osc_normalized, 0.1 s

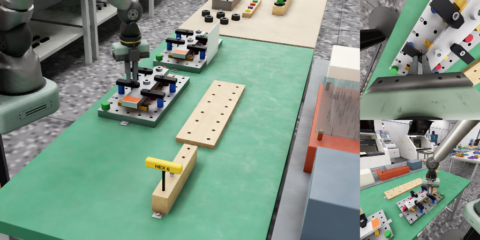R 292 -257 907, 0 0 -100, 88 -48 0, 10. Base. Camera -693 -1235 1547, 68 53 -50, 63 -78 3

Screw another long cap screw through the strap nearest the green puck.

[0.000, 0.000, 0.000, 0.000, -0.001, -0.338, 1.00, 0.000, 0.000, 0.000]
